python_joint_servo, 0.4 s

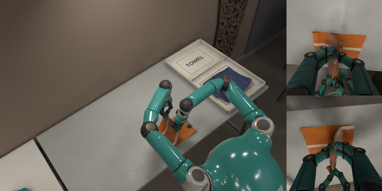R joints 119 39 -68 109 92 -91 5, 431 41 937, 13 10 -99, -2 100 10, 0, tips 0 -7 143, 12 8 145, -12 10 146. L joints 123 37 -78 69 -77 100 -30, 555 37 933, -11 9 -99, -1 -100 -9, 0, tips 0 5 143, 12 -7 146, -12 -6 145. Torso joints 385. Base. Camera -257 657 2367, 55 -32 -77, -57 -82 -7
right.servo_j([2.077, 0.689, -1.185, 1.895, 1.600, -1.583, 0.089])
right.gripper.move(0.000)
right.move_thumb(0.000, -0.007, 0.143)
right.move_index(0.012, 0.008, 0.145)
right.move_middle(-0.012, 0.010, 0.146)
left.servo_j([2.143, 0.640, -1.366, 1.207, -1.349, 1.745, -0.530])
left.gripper.move(0.000)
left.move_thumb(0.000, 0.005, 0.143)
left.move_index(0.012, -0.007, 0.146)
left.move_middle(-0.012, -0.006, 0.145)
torso.move(0.385)
base.move(0.000, 0.000, 0.000)

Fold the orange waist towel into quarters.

right.servo_j([2.064, 0.703, -1.183, 1.910, 1.595, -1.574, 0.088])
right.move_thumb(0.000, 0.004, 0.138)
right.move_index(0.012, -0.001, 0.141)
right.move_middle(-0.012, -0.001, 0.141)
left.servo_j([2.142, 0.621, -1.372, 1.193, -1.353, 1.745, -0.528])
left.move_thumb(0.000, -0.007, 0.137)
left.move_index(0.012, 0.004, 0.141)
left.move_middle(-0.012, 0.005, 0.140)
